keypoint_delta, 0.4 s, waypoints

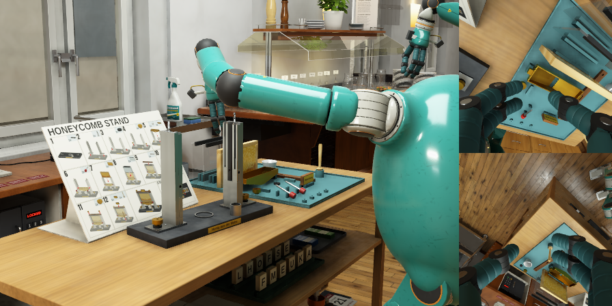R 606 113 2030, -26 95 15, 11 19 -98, 38, tips 0 -28 145, 12 27 147, -12 27 147. L -22 267 1785, 18 97 14, 9 -16 98, 30, tips 0 24 145, 12 -23 146, -12 -23 146. Base. Camera 480, 0 19 98, 100 0 0

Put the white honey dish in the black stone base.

R501500500500500505501501496t500500500i500500500m500500500 L502499501498502495499500504t500499500i500500500m500500500 B527441468
